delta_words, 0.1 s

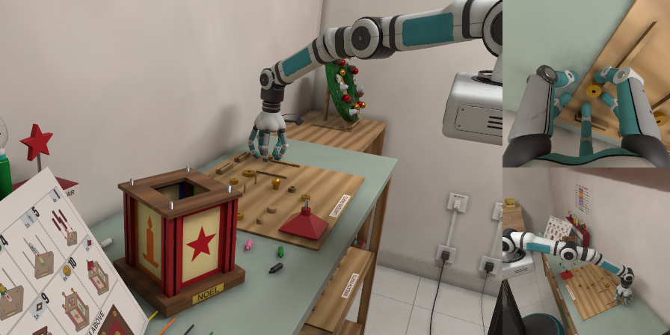R 86 502 1529, 0 100 0, -73 0 -68, 52, tips 0 -34 147, 33 -10 147, 20 28 147, -20 27 147, -33 -11 147. Base. Camera 526, 2 34 94, 100 -6 0

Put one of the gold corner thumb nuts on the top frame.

R right 0 close 8t500506500i495501500m497496500r503496500l505502500 B500500500
